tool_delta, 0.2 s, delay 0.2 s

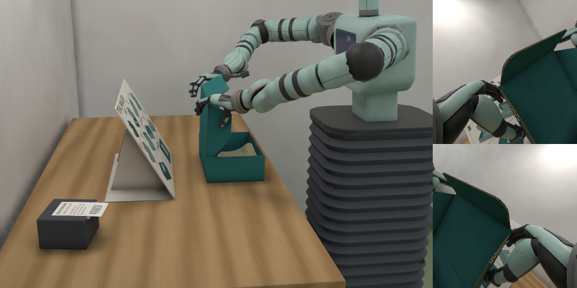R -44 398 1772, -26 81 -52, -77 -50 -40, 60, tips 14 3 104, 18 76 106, 4 76 105. L -15 396 1512, -37 81 46, 83 51 -22, 61, tips 14 -2 105, 17 -75 106, 3 -76 105. Base. Camera 600, 0 30 95, 100 0 0

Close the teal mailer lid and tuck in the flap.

R521493511521513501498t503502501i500500500 L520508511479513499498t503498500i500500500m500500500 B500500500
